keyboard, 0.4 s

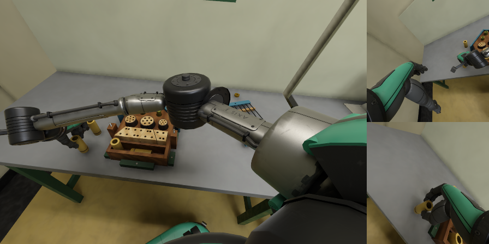R -345 430 290, -1 100 1, -24 -1 97, 23, tips 16 28 124, 24 66 125, 7 66 125, -10 43 56, -22 42 51. L -464 108 90, 0 100 0, 32 0 -95, 96, tips 15 12 123, 21 -106 124, 4 -106 125, -13 -107 122, -28 -104 102. Base. Head -28 43. Camera 505, 3 74 67, 100 -4 0

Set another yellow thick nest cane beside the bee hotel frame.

R> f8 l1 x14 thumb -1 -1 1
